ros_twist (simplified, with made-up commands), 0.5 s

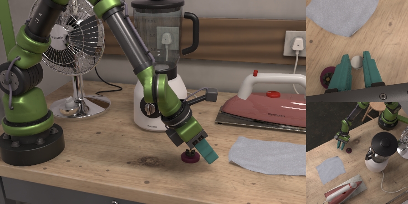R 407 -250 46, 56 -1 -83, -2 -100 0, 24. Camera 83 -937 496, 25 89 -38, 96 -28 -3

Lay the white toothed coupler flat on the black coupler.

twist: {linear: {x: -0.010, y: -0.012, z: -0.006}, angular: {x: -0.71, y: 0.09, z: 1.17}}
gripper: {position: 0.000}
